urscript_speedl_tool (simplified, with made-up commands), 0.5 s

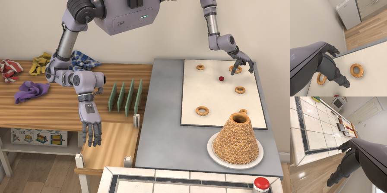R -248 1001 1122, -25 96 -15, 53 0 -85, 96, tips 15 -12 123, 26 105 124, 5 106 125, -16 106 122, -40 102 103. L 511 1131 1770, 0 100 -1, -98 0 -21, 93, tips 15 7 124, 25 -101 125, 5 -101 125, -11 -40 66, -27 -38 59. Base. Camera 1253, -2 59 81, 100 3 0

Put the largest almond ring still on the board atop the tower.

right: speedl(in_tool([0.000, 0.000, 0.000, 0.00, 0.00, 0.00]), a=5)
right: rq_move(0)
right: set_thumb([0.000, 0.000, 0.000])
right: set_index([0.000, 0.000, 0.000])
right: set_middle([0.000, 0.000, 0.000])
right: set_ring([0.000, 0.000, 0.000])
right: set_little([0.000, 0.000, 0.000])
left: speedl(in_tool([-0.214, -0.073, 0.059, -0.01, -0.01, -0.67]), a=5)
left: rq_move(9)
left: set_thumb([0.000, 0.000, 0.000])
left: set_index([0.000, 0.000, 0.000])
left: set_middle([0.000, 0.000, 0.000])
left: set_ring([0.000, 0.000, 0.000])
left: set_little([0.000, 0.000, 0.000])
set_base([0.000, 0.000, 0.000])
